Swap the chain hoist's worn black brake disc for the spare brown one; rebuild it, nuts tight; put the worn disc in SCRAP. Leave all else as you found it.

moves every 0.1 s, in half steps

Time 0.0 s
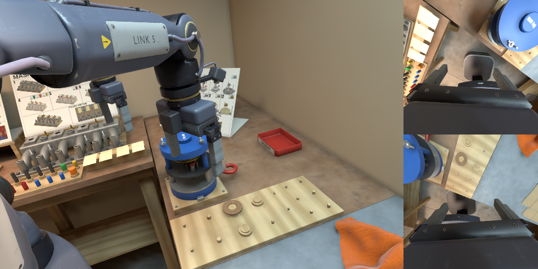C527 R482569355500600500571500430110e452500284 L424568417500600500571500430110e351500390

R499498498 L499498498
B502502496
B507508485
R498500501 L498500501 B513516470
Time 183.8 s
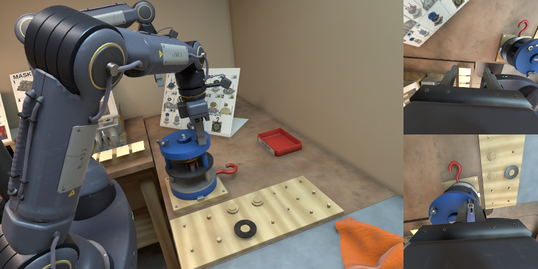C527 R482584405500600500512500401015e456508333 L448557474500600500529500404062e375500445

R499498498500586500500
R499498498500578500500
R499498498500576500500
R497498499500574500500
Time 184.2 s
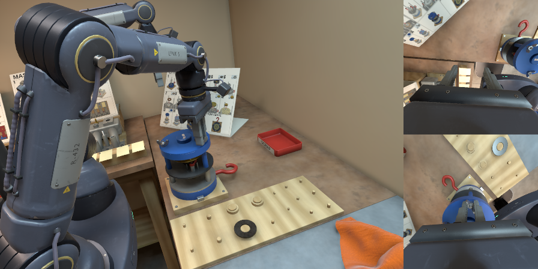C527 R482584405499600500456500410014e452506335 L448557474500600500529500404062e375500445

R497498499499570498500
R499498498501560497500
R499498498502544499500
R499498498500526500500
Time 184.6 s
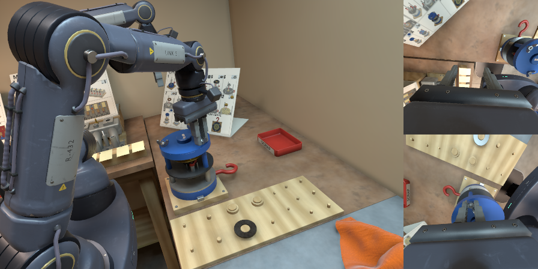C527 R482584405500600500426500432015e449505337 L448557474500600500529500404062e375500445

hold
hold
hold
hold
R499498498500502500515 L506498483499500498508
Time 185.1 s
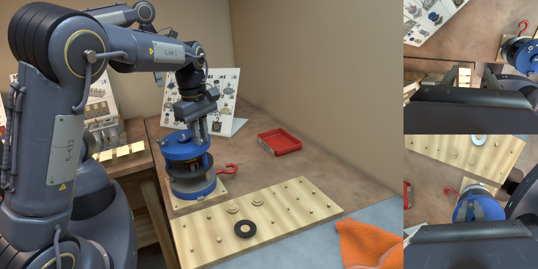C527 R482584405500600500425500434015e449505337 L448557474500600500529500404062e375500445

R499496498 L514498464501500497500
R499480498 L527498439503502496500
R500458496 L536498418502502495500
R498428476502494499500 L540500408501502493500
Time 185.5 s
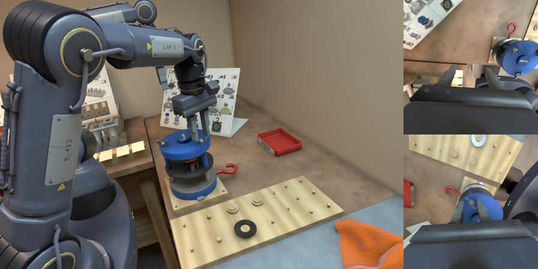C527 R482578404500600500425500434030e448504336 L455557460503600501528500404070e376500445

R497422454500482500500 L545504404502502492500
R500432427500474500500 L545506406502504492500
R500448406500468500500 L545508406502504492500
R498466395500462500500 L545510406501504490500
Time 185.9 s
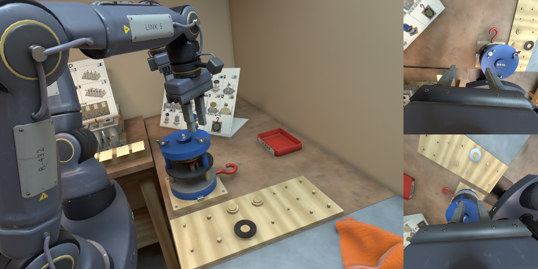C527 R483565388500600501441501419030e443500323 L465558440509600503526501403070e381500445

R498476391498460501500 L545512406501504490500
R500484390498458501500 L544514407502504487500
R498488391498456501500 L543516409502504487500
R498492391500456500500 L543520409502504487500
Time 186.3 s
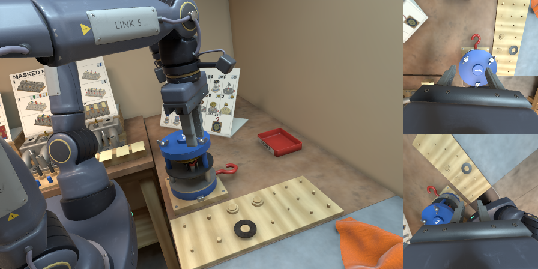C527 R483562364500600500469500405030e434499306 L475562420517598504523500403070e390499443

R498496391500454500500 L543524409502504487500
R500500390498454501500 L543528409500504488500e553498468
R498500391497456499500 L542530412500504488500
R499502393499460498500 L541534415502504487500
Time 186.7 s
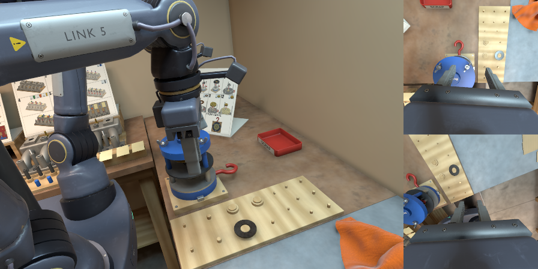C527 R484562340500600500502500400030e423500294 L486569400526596505520500402070e402499437

R498504391500462500500 L541538415502504487500
R499506393498466501500 L541544417502504487500
R499506400498470501500 L537550424500504488500
R497506421500478500500 L535558428500504488500
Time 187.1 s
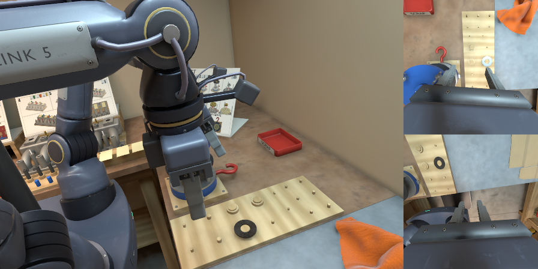C527 R484564317499600501526501403030e413501288 L495579383534594506517500402070e414501427

R498504448499488498500 L534564430501504490500
R498500476 L530570439501504490500
L527576446501504490500
L520584454501504490500
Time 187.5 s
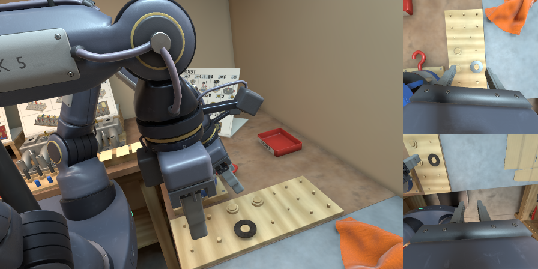C527 R484564312500600500529500404030e410502287 L502596369541591506515501401070e425506415

L518588462501502490500
L513590474500502491500
L507588484499504494500
L503568494500502496500
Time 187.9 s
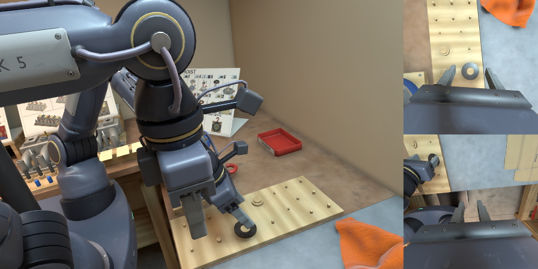C527 R484564313500600500529500404030e410502287 L505615364545589506513500401070e433512402

L501544497500500496500
L497520499
hold
hold
R498500501 L499498503
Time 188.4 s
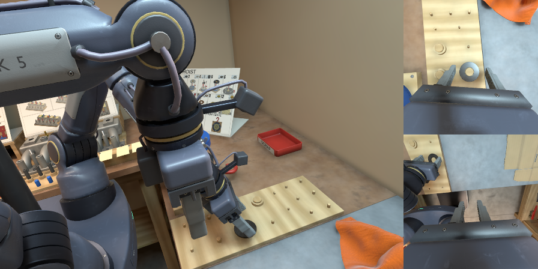C527 R484564313500600500529500404030e410502287 L505620363547588506513500401070e435515398

hold
hold
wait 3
R496496505 L497498504
R497496506
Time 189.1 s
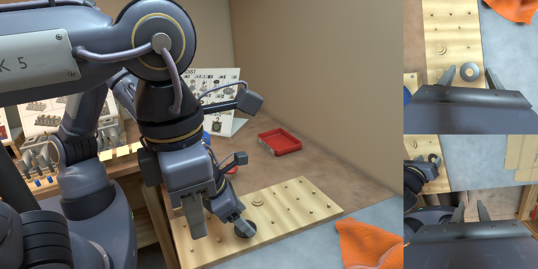C527 R484564313500600500529500404030e410502287 L505620364547588506513500401070e435515398

L497498504
hold
hold
L497512502
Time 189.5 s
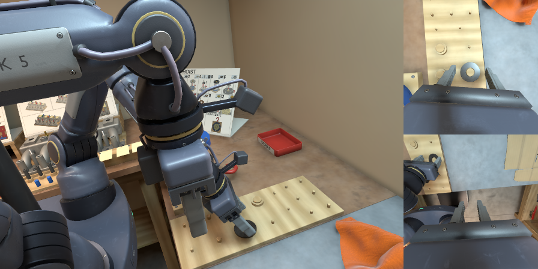C527 R484564313500600500529500404030e410502287 L505620364547588506513500401070e435514399

L497524502
L498528501
L498526501e512514493
L497516502
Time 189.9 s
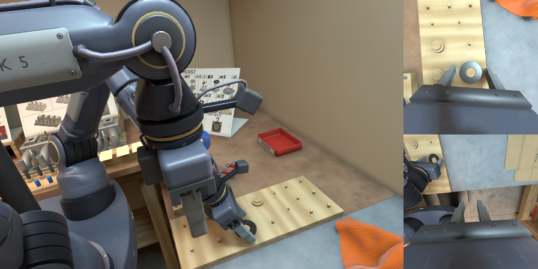C527 R484564313500600500529500404030e410502287 L505626364547588506513500401070e437517396

hold
hold
L498498501500500500460
L498498501500500500460
L498498501500500500460
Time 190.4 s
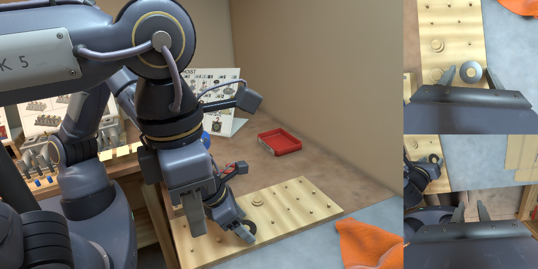C527 R484564313500600500529500404030e410502287 L505626364547588506513500401063e437517396

hold
L498498501500500500460
L498498501500500500490
L498496501500500500490
L498486501500500500490
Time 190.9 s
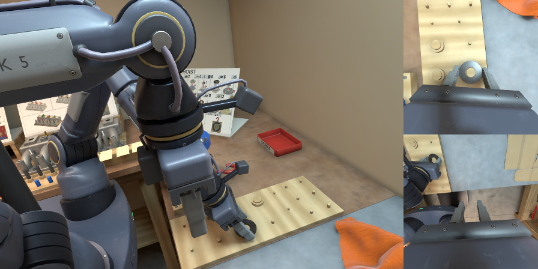C527 R484564313500600500529500404030e410502287 L505626364546588506513500401054e437517396

L500468504
L506442515
L512422530500498500500
L522416547
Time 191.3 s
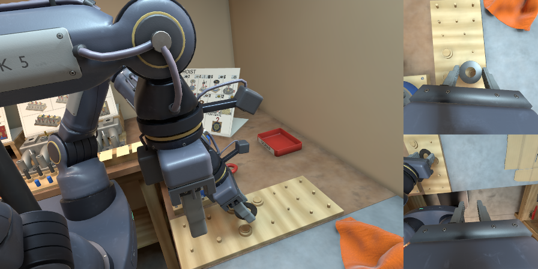C527 R484564313500600500529500404030e410502287 L507612368546588507514500401054e434513404

L531418563500496500500
L535428574
L536440581499496498500
L540452583499496498500
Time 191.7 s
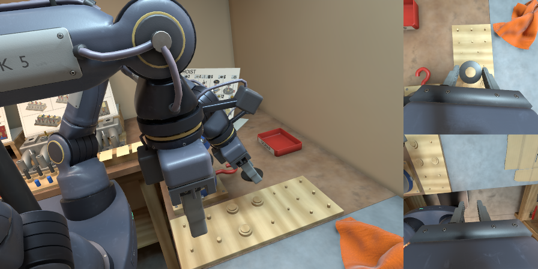C527 R484564313500600500529500404030e410502287 L515598385546588507516500401054e430509417

L543458593500494500500
L544470595500494500500
L543478593
L545488596502496499500
